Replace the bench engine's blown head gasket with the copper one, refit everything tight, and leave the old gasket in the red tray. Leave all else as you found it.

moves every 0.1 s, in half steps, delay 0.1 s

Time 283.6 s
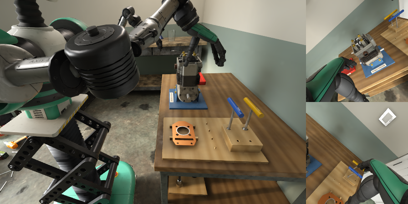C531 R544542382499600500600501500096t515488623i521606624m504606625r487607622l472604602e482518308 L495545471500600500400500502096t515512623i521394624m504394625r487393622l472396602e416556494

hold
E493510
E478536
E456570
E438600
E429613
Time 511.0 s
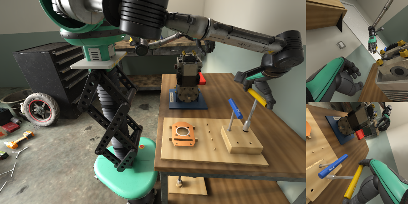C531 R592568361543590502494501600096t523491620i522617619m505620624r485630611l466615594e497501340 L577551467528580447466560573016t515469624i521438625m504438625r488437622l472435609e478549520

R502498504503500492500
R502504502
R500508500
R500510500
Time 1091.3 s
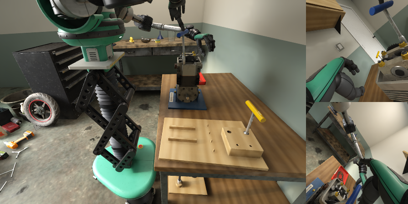C531 R529513447526592529497471596096t497470610i524628613m504635616r485630611l466616593e489486332 L577551465525580446470560574042t515482624i521425625m504424625r491459557l479459552e487514549

R523494484477464512500t508499502
R529506480469450514500
R528508478467444517500
R526514478467444519500
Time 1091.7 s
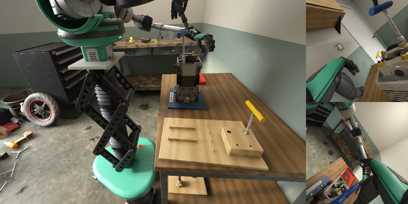C531 R532511444515597521478483596096t506473615i524628613m504635616r485630611l466616593e495485339 L577551465525580446470560574042t515482624i521425625m504424625r491459557l479459552e487514549

R525524480469448516500
R517540485477464510500
R507552491486482505500e512508525
R502554494e502512504
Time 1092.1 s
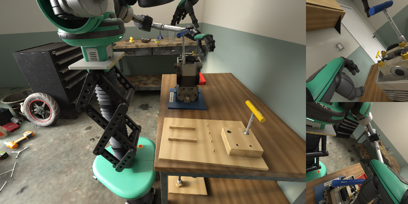C531 R537517439500600503446497584096t507473616i524628613m504635616r485630611l466616593e504486354 L577551465525580446470560574042t515482624i521425625m504424625r491459557l479459552e487514549

R500544498498498500500
R500526498
R500512500
hold
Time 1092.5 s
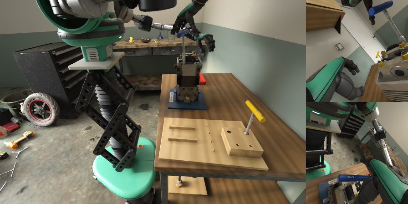C531 R537525439499600502445498584096t507473616i524628613m504635616r485630611l466616593e504488354 L577551465525580446470560574042t515482624i521425625m504424625r491459557l479459552e487514549

hold
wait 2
R498498500
R498498500
hold
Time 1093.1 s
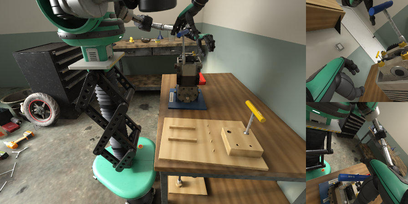C531 R537525439499600502445498584096t507473616i524628613m504635616r485630611l466616593e504488354 L577551465525580446470560574042t515482624i521425625m504424625r491459557l479459552e487514549

hold
Rt509507504i498486508m500485507r502484508
Rt508518508i498482510m499480509r502481510
Rt505524508i499481509m499480508r501481509
Rt499529507i500480507m499479506r499480506
